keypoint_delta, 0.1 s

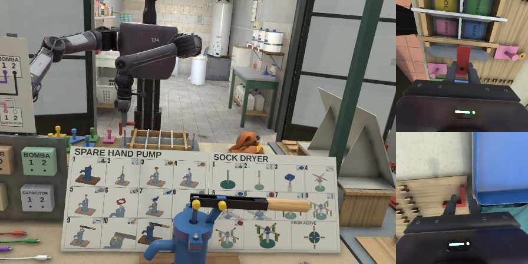R -661 593 1188, 0 100 0, -100 0 -9, 27. L -312 512 1469, 0 100 0, 9 0 -100, 26. Base. Camera 664, 3 34 94, 100 -8 0

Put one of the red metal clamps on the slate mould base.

R500500500 L500514511496499525501499474 B500500500
